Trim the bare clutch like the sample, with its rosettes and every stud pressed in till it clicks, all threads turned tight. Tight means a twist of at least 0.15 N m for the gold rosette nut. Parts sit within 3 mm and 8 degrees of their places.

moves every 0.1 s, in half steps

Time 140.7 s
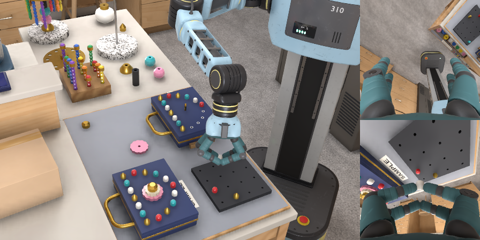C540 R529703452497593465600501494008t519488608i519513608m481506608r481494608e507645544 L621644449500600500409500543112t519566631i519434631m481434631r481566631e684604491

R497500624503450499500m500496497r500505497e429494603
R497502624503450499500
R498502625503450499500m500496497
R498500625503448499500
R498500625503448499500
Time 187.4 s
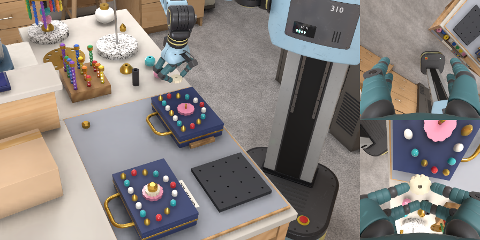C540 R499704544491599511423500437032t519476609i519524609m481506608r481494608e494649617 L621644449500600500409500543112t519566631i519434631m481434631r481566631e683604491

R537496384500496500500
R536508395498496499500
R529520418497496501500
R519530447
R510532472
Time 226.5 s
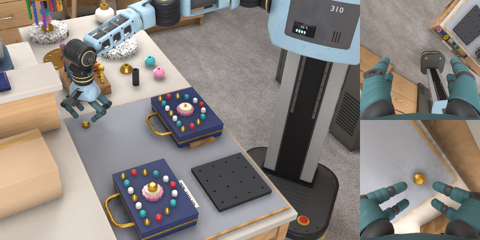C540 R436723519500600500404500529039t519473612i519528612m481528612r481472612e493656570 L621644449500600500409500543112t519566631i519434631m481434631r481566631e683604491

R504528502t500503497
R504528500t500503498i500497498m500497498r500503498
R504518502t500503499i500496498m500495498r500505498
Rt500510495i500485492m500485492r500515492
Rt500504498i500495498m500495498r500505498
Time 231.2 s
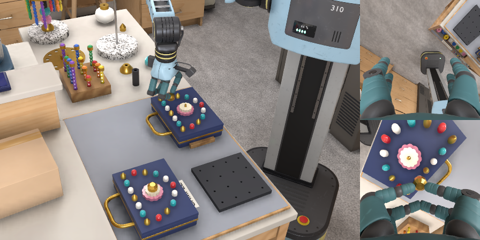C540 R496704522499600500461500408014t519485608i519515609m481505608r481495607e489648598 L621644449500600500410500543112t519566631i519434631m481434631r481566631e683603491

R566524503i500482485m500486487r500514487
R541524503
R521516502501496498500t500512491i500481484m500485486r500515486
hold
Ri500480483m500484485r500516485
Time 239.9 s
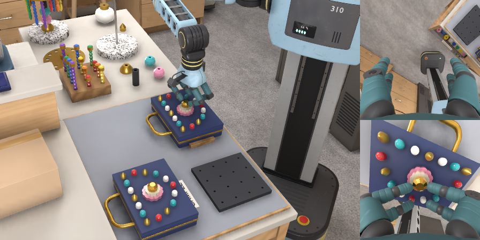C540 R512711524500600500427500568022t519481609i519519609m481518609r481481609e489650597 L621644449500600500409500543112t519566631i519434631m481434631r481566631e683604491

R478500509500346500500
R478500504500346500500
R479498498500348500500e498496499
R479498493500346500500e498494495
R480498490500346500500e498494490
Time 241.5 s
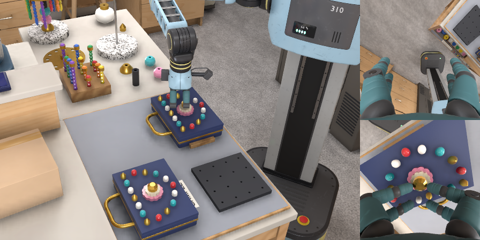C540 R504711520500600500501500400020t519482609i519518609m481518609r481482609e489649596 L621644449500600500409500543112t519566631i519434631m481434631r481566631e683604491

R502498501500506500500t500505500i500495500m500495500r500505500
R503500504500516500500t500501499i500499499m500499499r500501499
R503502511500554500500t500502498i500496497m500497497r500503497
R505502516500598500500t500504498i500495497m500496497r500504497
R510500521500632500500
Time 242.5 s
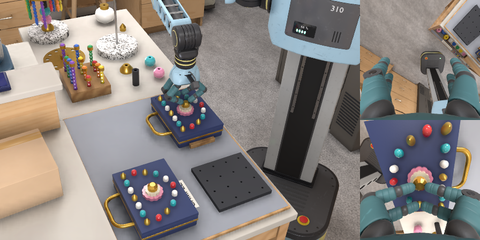C540 R508710525500600500403500474014t519485609i519515609m481508606r481491606e490650599 L621644449500600500409500543112t519566631i519434631m481434631r481566631e683604491

R526502498500654500500m500497498e497496487
R524502492500652500500t500507496i500490494r500503498e498496483
R522502489500652500500t500508496i500489493m500497498r500503498e498498479
R519502485501652498500t500508495i500488493m500497498r500503498
R515502481501652498500i500487492m500496498r500503498
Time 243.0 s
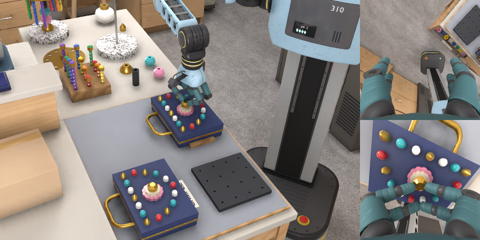C540 R513710524500600500432500574014t519485609i519515609m481506605r481494605e489650596 L621644449500600500409500543112t519566631i519434631m481434631r481566631e683604491

R511502479501654498500t500509495r500504498
R506502476500654500500t500509494i500486491m500496497r500504497
R501502476500652500500r500505497
R494502477500652500500t500510494i500485490m500495496
R490502479500652500500t500510493i500485489r500505496e498498481
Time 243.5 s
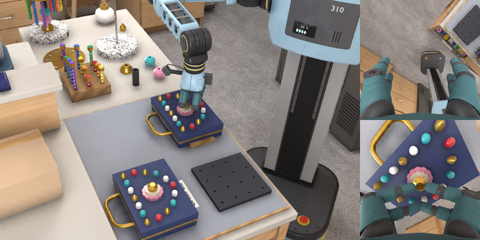C540 R514710519500600500524500597014t519485609i519515609m481506605r481494605e489651591 L621644449500600500409500543112t519566631i519434631m481434631r481566631e683604491

R484502483500652500500t500511493i500484489m500494496r500506496e500496482
R482502486500652500500i500483488m500494495r500506495
R480502492500652500500
R478502495500654500500t500512492i500482487m500493494r500507494
R477502501500654500500t500512491i500482486m500492494
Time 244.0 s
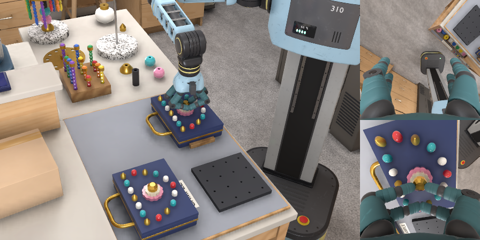C540 R510711516500600501599499513014t519485609i519515609m481505605r481494604e489650589 L621644449500600500409500543112t519566631i519434631m481434631r481566631e683604491

R477502506499654502500r500508494
R478502511499652502500t500513491i500481485m500492493
R483502516499644502500e500498518
R489502512500604500500e500494509
R495502509500558500500
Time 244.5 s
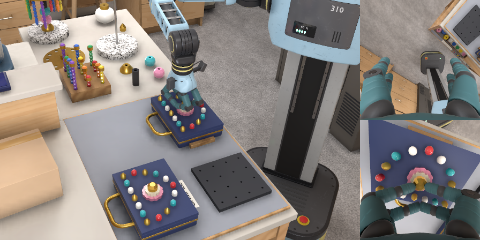C540 R505711517500600500563500422014t519485609i519515609m481505604r481495604e489650592 L621644449500600500409500543112t519566631i519434631m481434631r481566631e683604491

hold
hold
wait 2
Rt500507496i500489493m500496497r500504497
R502502501500496500500t500499500i500499500m500499500r500499500
R502502501500494500500t500498500i500502500m500502500r500498500
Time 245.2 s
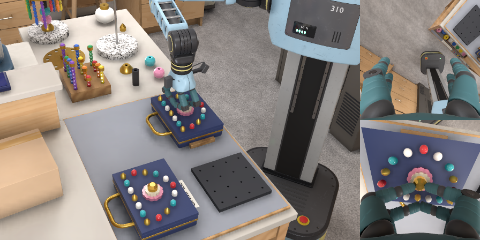C540 R505711518501600500555500417014t519485609i519515609m481506605r481494605e489650593 L621644449500600500409500543112t519566631i519434631m481434631r481566631e683604491

R503502499499484502500t500495500i500505500m500504500r500496500
R507500495499444502500m500504499
R514500491499400502500m500503500
R520498488500366500500t500501500i500501500m500506501r500494501
R522498491500352500500t500501500i500499500m500507503r500493503
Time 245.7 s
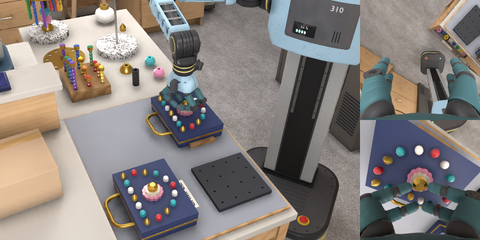C540 R506711517500600500581500441023t519480609i519520609m481510605r481490605e489650591 L621644449500600500409500543112t519566631i519434631m481434631r481566631e683604491

R525498495500348500500m500507503r500494503
R526500502500348500500m500505503r500496503e499498493
R526500507500348500500r500497502e499496497
R523498512498348499500e500494500
R521498515498348499500
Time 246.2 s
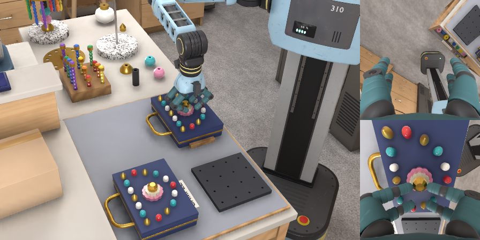C540 R511711516500600500585500553021t519481609i519518609m481518609r481482609e489650590 L621644449500600500409500543112t519566631i519434631m481434631r481566631e683604491

R517498520500348500500
R513498523500348500500
R508498524500348500500
R502500526500348500500
R498500526500348500500
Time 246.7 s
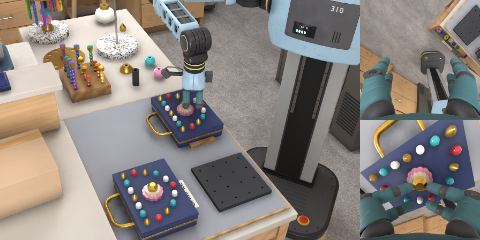C540 R514711521500600500492500600021t519481609i519518609m481518609r481482609e489650593 L621644449500600500409500543112t519566631i519434631m481434631r481566631e683604491

R492500525500348500500e500492522
R487498520500346500500
R482498518498346499500
R479498514500346500500
R479500510500348500500
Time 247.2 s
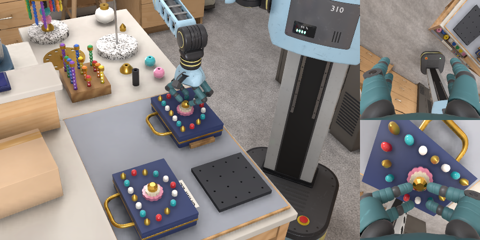C540 R511711524500600500413500549021t519481609i519518609m481518609r481482609e489650598 L621644449500600500409500543112t519566631i519434631m481434631r481566631e683604491

R478500504500348500500
R479500498500348500500
R479498493500348500500
R481498488500348500500
R484498483500346500500e497496485
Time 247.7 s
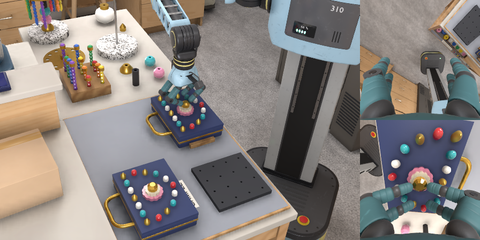C540 R506711524500600500423500437021t519481609i519518609m481518609r481482609e490650599 L621644449500600500409500543112t519566631i519434631m481434631r481566631e683604491

R488500480500346500500e496494478
R492500480500354500500
R497500485500396500500
hold
R501498498
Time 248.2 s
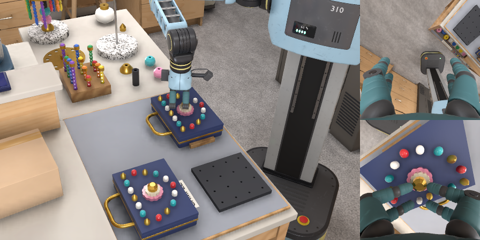C540 R504711520500600501499501400021t519481609i519518609m481518609r481482609e489649595 L621644449500600500409500543112t519566631i519434631m481434631r481566631e683604491

hold
R501498503500498500500
hold
hold
hold
R502500501500502500500t500505500i500495500m500495500r500505500
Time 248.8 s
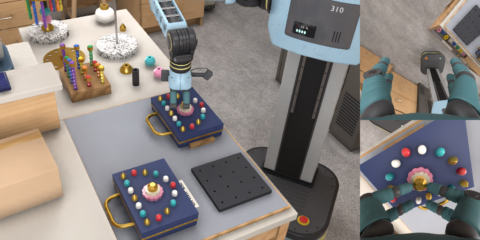C540 R504711520500600501502501400021t519481609i519518609m481518609r481482609e489649595 L621644449500600500409500543112t519566631i519434631m481434631r481566631e683604491

hold
R502498501499506502500t500505500i500495500m500495500r500505500
R503498504499516502500t500503498i500495497m500496498r500504498
R503500511500556500500
R507502517500598500500
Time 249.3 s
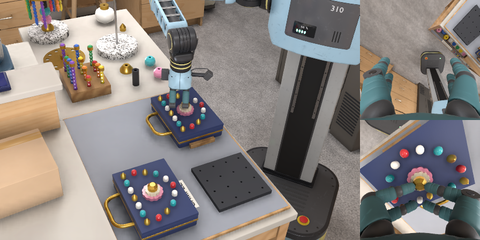C540 R504711521500600500491500400014t519485609i519515609m481512608r481488608e489649596 L621644449500600500409500543112t519566631i519434631m481434631r481566631e683604491

R510500521500632500500
R516500522500646500500
R519500519500652500500t500504498i500494497m500498499r500503499
R522500514500652500500t500505497m500497498r500503498
R524500510500652500500i500493496m500497498r500503498
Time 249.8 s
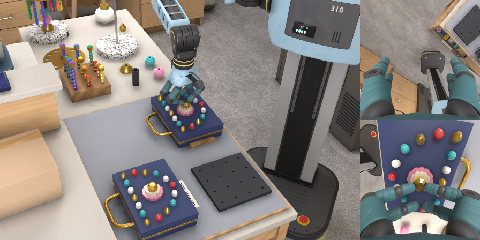C540 R507711525500600500412500453014t519485609i519515609m481510606r481490606e490650599 L621644449500600500409500543112t519566631i519434631m481434631r481566631e683604491

R527500505500652500500i500492495m500497498r500502498e497496496
R525500499500654500500t500506497i500491495r500502499e498494490
R526500493500654500500m500498499r500502499
R523500490500654500500t500507496i500490494m500498499r500502499
R519500485498652499500m500498499r500502499
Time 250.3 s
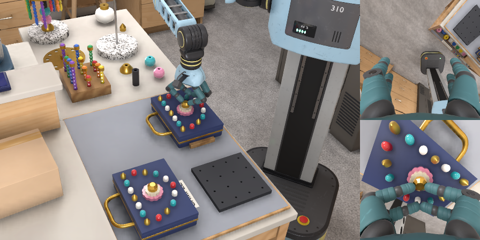C540 R511711525500600500412500548014t519485609i519515609m481507605r481493605e489650598 L621644449500600500409500543112t519566631i519434631m481434631r481566631e683604491

R515500481498652499500i500489492m500498498r500503498
R511500479498652499500t500508495i500488492m500497498
R506500476501654498500r500503498e497500471
R501500476501654498500t500509494i500487491m500496498r500503498e498500474
R494500477500654500500r500504497e499500477
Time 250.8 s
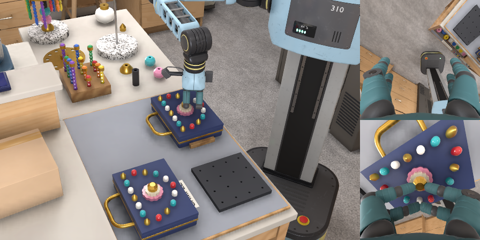C540 R514711520500600500502500600014t519485609i519515609m481506604r481494604e489650592 L621644449500600500409500543112t519566631i519434631m481434631r481566631e683604491

R490500479500652500500i500486490m500496497e499502479
R486500484500652500500t500510493i500485489r500505496e500500482
R482500486498652499500m500495496e500500491
R480500492497652501500i500484488r500506496e500500496
R478500495499652502500e500500496
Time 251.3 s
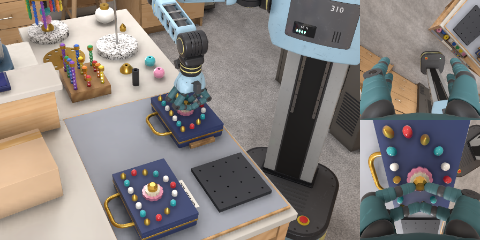C540 R511711516500600500594500534014t519485609i519515609m481506604r481494604e489650590 L621644449500600500409500543112t519566631i519434631m481434631r481566631e683604491

R477500501500652500500t500511492i500483487m500494495r500506495e500500504
R477500506500652500500m500493495r500507495e500502509
R478500511500654500500t500512491i500482486m500493494r500507494e500500513
R483500516500646500500i500482485
R489500512500604500500
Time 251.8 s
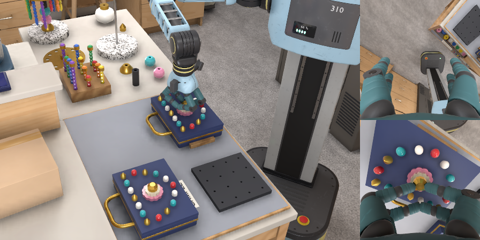C540 R506711517500600500581500441014t519485609i519515609m481505604r481495604e489650592 L621644449500600500410500543112t519566631i519434631m481434631r481566631e683604491

R495500509500558500500t500513490i500481484m500492493r500508493
hold
Rt500511492i500483487m500495496r500505496
Rt500509495i500487491m500498499r500502499
Rt500507496i500490494m500500501r500500501
R502500501499498502500t500503498i500495497r500500499
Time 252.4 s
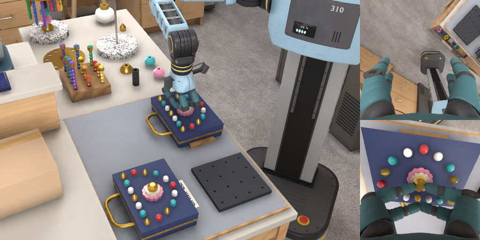C540 R505711518500600500555500416014t519485609i519515609m481506605r481494605e489650593 L621644449500600500409500543112t519566631i519434631m481434631r481566631e683604491

Rt500500499i500499500m500499499r500501499
R502500501499496502500t500498500i500502500m500501499r500499499
R503500499500492500500t500495500i500505500m500503499r500497499
R506500497500466500500m500504499r500497499
R511500492500422500500
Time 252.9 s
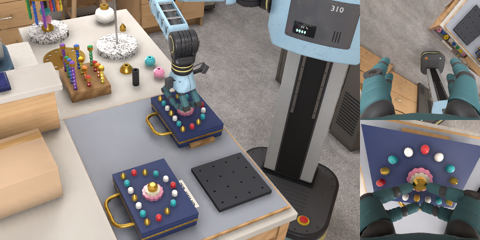C540 R505711518500600500560500420021t519481609i519519609m481509604r481491604e489650592 L621644449500600500409500543112t519566631i519434631m481434631r481566631e683604491

R516498490500382500500t500501500i500500499m500507502r500493502
R521498490500360500500t500501500i500499500m500507504r500493504
R525498495500350500500m500506504r500493504e499496484
R526500498499348502500m500504503
R526500502499348502500r500497502
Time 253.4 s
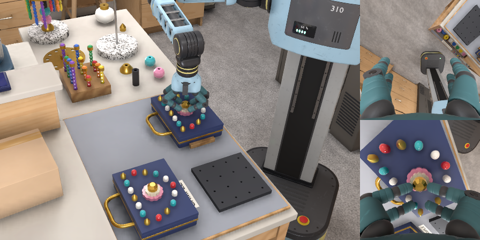C540 R509711516500600500600500501021t519481609i519519609m481517608r481483608e489650590 L621644449500600500409500543112t519566631i519434631m481434631r481566631e683604491

R525498508500348500500m500502501
R522498514500348500500
R519498519500348500500
R515500523500348500500
R510500525500348500500e500494518
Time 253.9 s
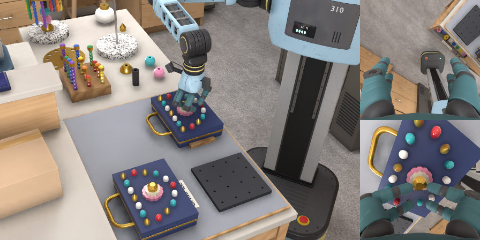C540 R513711518500600499545501589021t519481609i519518609m481518609r481482609e489651591 L621644449500600500409500543112t519566631i519434631m481434631r481566631e683604491

R504500527500346500500
R501498525500346500500
R494498524500346500500
R491498522500348500500
R485500519500348500500
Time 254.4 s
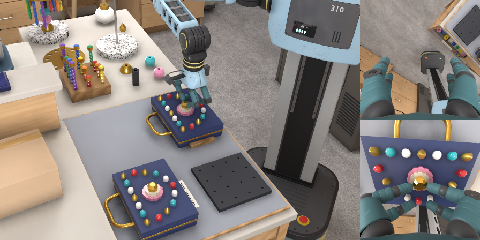C540 R513711523500600500441501581021t519481609i519518609m481518609r481482609e489650596 L621644449500600500409500543112t519566631i519434631m481434631r481566631e683604491

R481500515499348502500
R478500511499348502500
R477498506500348500500
R477498501500346500500e499496502
R478498495500346500500e498494495
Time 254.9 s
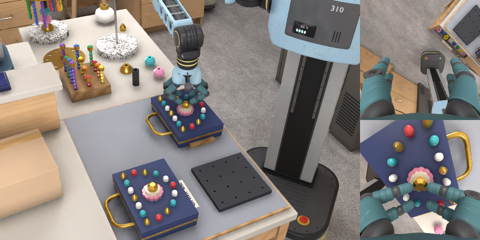C540 R508711525501600500401500486021t519481609i519518609m481518609r481482609e490650599 L621644449500600500409500543112t519566631i519434631m481434631r481566631e683604491

R480498492500346500500e498494490
R482498486499348502500
R487498482499348502500
R490500479499348502500
R496500482500374500500
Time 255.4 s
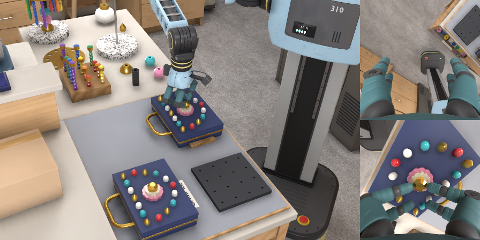C540 R505711522500600500467500405021t519481609i519518609m481518609r481482609e489650597 L621644449500600500409500543112t519566631i519434631m481434631r481566631e683604491

R499498488500420500500
hold
hold
hold
hold
Rt500505500i500495500m500495500r500505500
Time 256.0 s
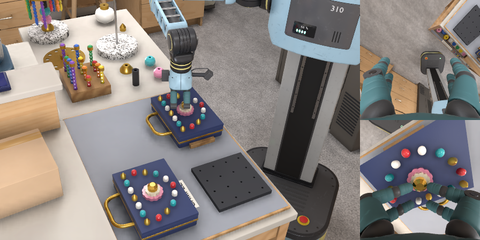C540 R504711520500600500502500400021t519481609i519518609m481518609r481482609e489650595 L621644449500600500409500543112t519566631i519434631m481434631r481566631e683604491

R501500503500502500500
R501500503500504500500t500505500i500495500r500505500
R500500504500516500500t500501500i500499500m500499500r500501500
R502502510500554500500t500502498i500496497m500497498r500503498
R505502516500600500500t500503498i500494497m500496498r500504498
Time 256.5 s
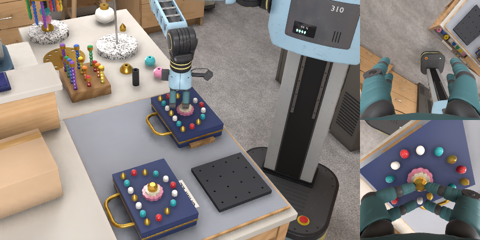C540 R504711521500600500492500400014t519485609i519515609m481514608r481487609e489650596 L621644449500600500409500543112t519566631i519434631m481434631r481566631e683604491

R510502521500632500500
R514500521500648500500e501496516
R517500520500652500500t500504498i500494497m500498499r500502499e501494512
R521502515500654500500
R524502510500652500500t500505497i500493496m500498499r500502498
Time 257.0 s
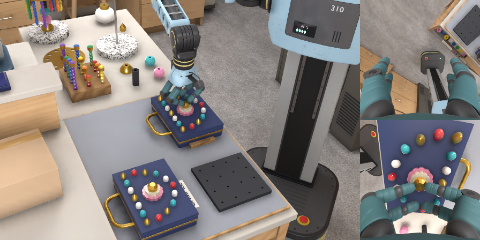C540 R507711524500600499412500453014t519485609i519515609m481510606r481491607e490649599 L621644449500600500409500543112t519566631i519434631m481434631r481566631e683603491

R524502506500652500500t500506497i500492495m500498498r500502498
R525502499500652500500i500491495m500498498r500502498
R525502495500654500500t500506496i500491494m500498498
R523502490500654500500t500507496i500490494m500498499r500502499
R519502485500654500500m500498499r500502499e496500473
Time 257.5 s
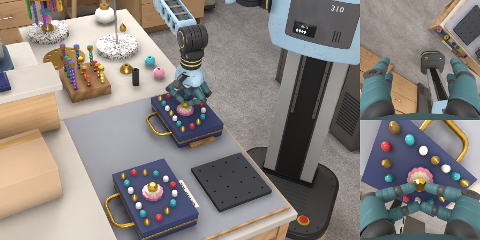C540 R512711524499600499418500557014t519485609i519515609m481507605r481493605e489650598 L621644449500600500409500543112t519566631i519434631m481434631r481566631e683604491

R516500481501652498500i500489493m500497499r500503499e497496471
R511500479498652499500t500508495i500488492r500503498
R507500479498652499500
R500502478500652500500t500509494i500487491m500497497r500503497
R496502478500652500500m500496497r500504497
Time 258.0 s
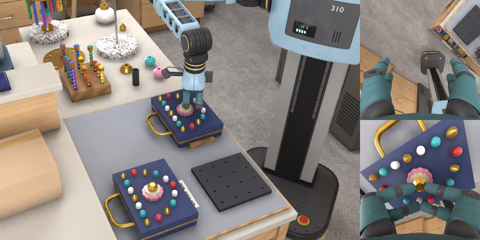C540 R514711520499600500512500599014t519485609i519515609m481506604r481494604e489650592 L621644449500600500409500543112t519566631i519434631m481434631r481566631e683603491

R490502479500652500500i500486490
R487500482498652499500t500510493m500496497r500505497e499498484
R482500486498654499500i500485489m500495497
R479500489497654501500
R478500495499654502500t500511492i500484488m500494496r500506496
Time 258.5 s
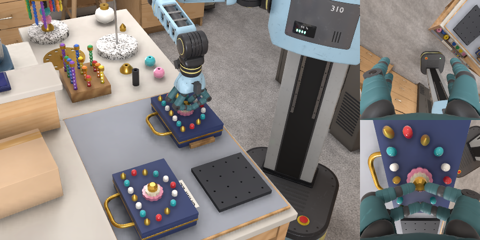C540 R511711516500600500594500535014t519485609i519515609m481506604r481494604e489650589 L621644449500600500409500543112t519566631i519434631m481434631r481566631e683604491

R478500500499652502500i500483487m500494495r500506495
R477502506500652500500t500512491r500507494
R478500511498652499500i500482486m500493494
R482502513500644500500e499496515
R487500511499604502500
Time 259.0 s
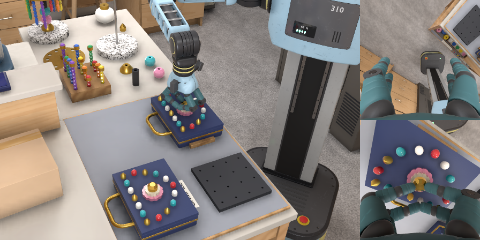C540 R506711517500600500575500434014t519485609i519515609m481506604r481495604e489651592 L621644449500600500409500543112t519566631i519434631m481434631r481566631e683604491

R494500508499558502500t500513490i500481484m500492493r500508493
hold
hold
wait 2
R500500500500498500500t500507495i500489493m500495497r500505497
R502500501500496500500t500499500i500499500m500500501r500500501
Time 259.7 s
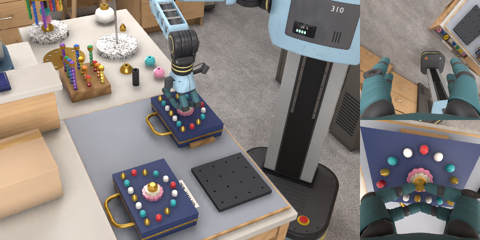C540 R505711518500600500555500417014t519485609i519515609m481506604r481495604e489650593 L621644449500600500409500543112t519566631i519434631m481434631r481566631e683604491

R502500501500492500500t500498500i500502500m500502500r500498500
R503500499500484500500t500495500i500505500m500504499r500496499
R507500495500446500500
R514500491500404500500t500498500
R519500490500372500500t500501500i500501500m500506502r500494502
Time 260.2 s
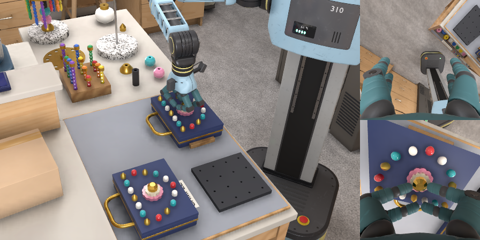C540 R506711517500600500575500434023t519481609i519519609m481510604r481491604e489651592 L621644449500600500409500543112t519566631i519434631m481434631r481566631e683604491

R522498491499360502500t500501500i500499500m500507504r500493504
R522498496499356502500i500499500m500507504r500493504
R524498501500354500500r500495503e500496487
R524500506502354501500m500503502e500494491
R524500510500354500500r500498501
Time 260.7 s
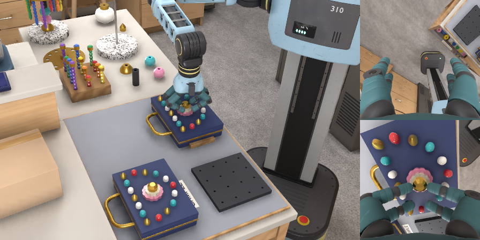C540 R510711516500600500598500519021t519482609i519519609m481517608r481483608e489651589 L621644449500600500409500543112t519566631i519434631m481434631r481566631e683604491

R522500514500354500500
R518500518500354500500
R514498521500354500500
R508498524500354500500
R505498525500354500500
